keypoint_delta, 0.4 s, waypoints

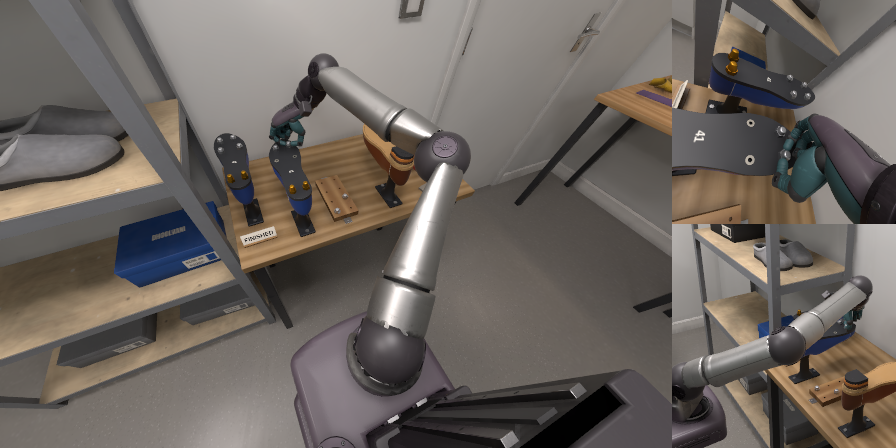R -143 456 646, 0 100 1, -99 0 13, 5, tips 18 32 105, 18 60 108, 7 43 73, -10 40 65, -21 39 58. Base. Camera 626, 0 79 61, 100 0 0

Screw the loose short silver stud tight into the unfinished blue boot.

R501501500492499491509499506t501508497i502490495m500500496r500500496l501500496 B500500500
